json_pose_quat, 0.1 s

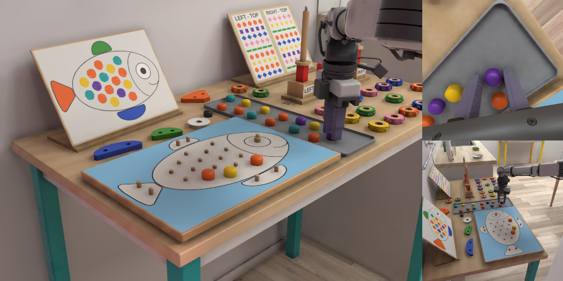R 859 -7 793, 1 1 -100, -95 32 -1, 31. Base. Camera 142 730 1200, 79 -48 -40, -52 -85 -1
{"arm": {"position": [0.859, -0.007, 0.793], "rotation": [0.006, -0.583, 0.812, 0.000], "gripper": 0.031}, "base": [0.000, 0.000, 0.000]}

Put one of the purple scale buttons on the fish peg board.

{"arm": {"gripper": 0.000}}
